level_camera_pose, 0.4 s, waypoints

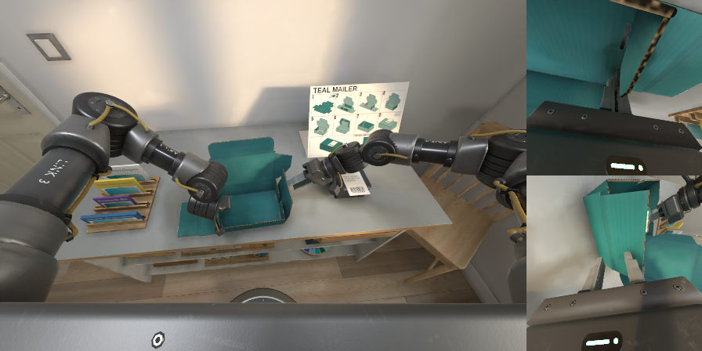R 106 557 385, -76 65 -2, -64 -74 -20, 36. L -168 632 351, -7 87 49, -99 0 -14, 2. Base. Head 0 53. Camera 664, 0 79 61, 100 0 0
R526639346424565498436426480036 L458658338493587549401500486002 B500500500 E500500

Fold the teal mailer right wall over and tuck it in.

R526640347424565498436425481036 L458660338493588546401500486000
